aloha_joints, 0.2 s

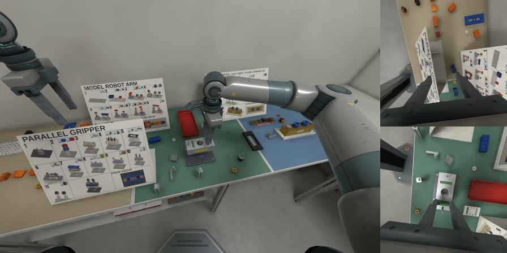R joints 85 28 -84 113 -93 95 -17, 529 -76 142, 0 0 -100, 98 21 0, 39. L joints 113 70 -93 111 -76 104 -36, 501 439 307, 0 0 -100, 98 21 0, 76. Torso joints 736. Base. Head 0 46. Camera 136 2 620, 69 0 -72, 0 -100 0
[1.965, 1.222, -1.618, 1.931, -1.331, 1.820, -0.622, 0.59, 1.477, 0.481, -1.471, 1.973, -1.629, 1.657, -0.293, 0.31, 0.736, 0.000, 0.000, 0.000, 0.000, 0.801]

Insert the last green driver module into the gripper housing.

[1.965, 1.222, -1.618, 1.931, -1.331, 1.820, -0.622, 0.59, 1.472, 0.481, -1.473, 1.973, -1.635, 1.654, -0.294, 0.23, 0.736, 0.000, 0.000, 0.000, -0.001, 0.801]
